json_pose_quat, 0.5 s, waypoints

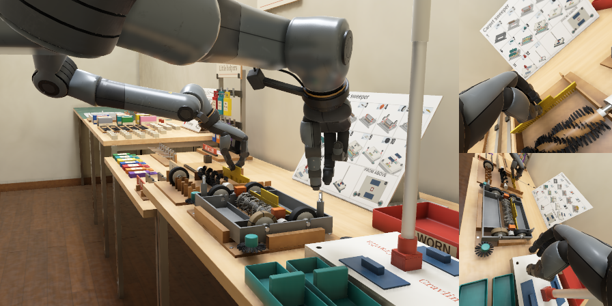R 463 -220 974, 0 -1 -100, 66 76 -1, 26, tips 16 26 123, 25 68 125, 6 68 124, -13 40 66. L 549 357 885, 8 1 -100, -100 5 -8, 0, tips 17 -38 123, 24 -53 124, 6 -53 124, -14 -43 56. Base. Camera 82 -846 1130, 34 93 -16, 94 -35 0
{"right": {"position": [0.463, -0.220, 0.974], "rotation": [0.000, 0.350, 0.937, -0.003], "gripper": 0.026, "thumb": [0.016, 0.026, 0.123], "index": [0.025, 0.068, 0.125], "middle": [0.006, 0.068, 0.124], "ring": [-0.013, 0.040, 0.066]}, "left": {"position": [0.549, 0.357, 0.885], "rotation": [0.031, -0.688, 0.724, -0.026], "gripper": 0.000, "thumb": [0.017, -0.038, 0.123], "index": [0.024, -0.053, 0.124], "middle": [0.006, -0.053, 0.124], "ring": [-0.014, -0.043, 0.056]}, "base": [0.000, 0.000, 0.000]}

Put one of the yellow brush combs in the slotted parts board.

{"right": {"gripper": 0.027, "thumb": [0.016, 0.025, 0.123], "index": [0.026, 0.069, 0.125], "middle": [0.006, 0.069, 0.125], "ring": [-0.013, 0.041, 0.066]}, "left": {"position": [0.549, 0.357, 0.876], "thumb": [0.018, -0.044, 0.121], "index": [0.024, -0.049, 0.123], "middle": [0.006, -0.049, 0.123], "ring": [-0.013, -0.043, 0.056]}}
